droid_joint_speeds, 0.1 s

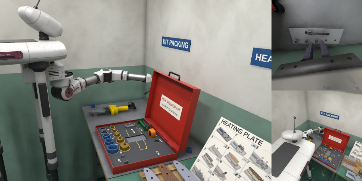R joints -27 95 98 64 85 81 146, 907 -55 71, 10 0 -100, 5 100 0, 24. Torso joints 587. Base. Camera -6 -1250 676, 49 82 -30, 86 -51 1

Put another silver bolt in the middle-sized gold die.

[0.00, 0.00, 0.00, 0.00, 0.00, 0.00, 0.00, 0.78, 0.000, 0.000, 0.000, 0.00]
